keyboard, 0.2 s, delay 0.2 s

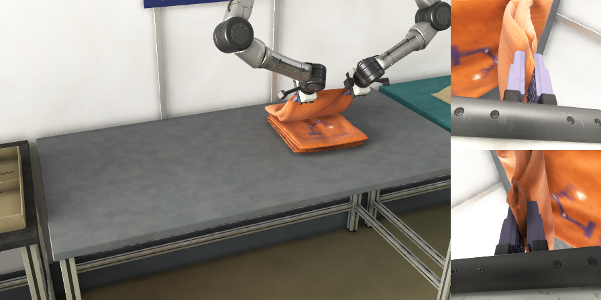R 457 736 1892, -21 68 70, 20 73 -65, 7. L 258 736 1831, -21 68 70, -20 -73 65, 7. Base. Camera 1718, 0 46 89, 100 1 0

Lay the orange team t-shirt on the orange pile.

R> d2 f9 s8 i1 x2 L> d3 f9 s8 i1 x3
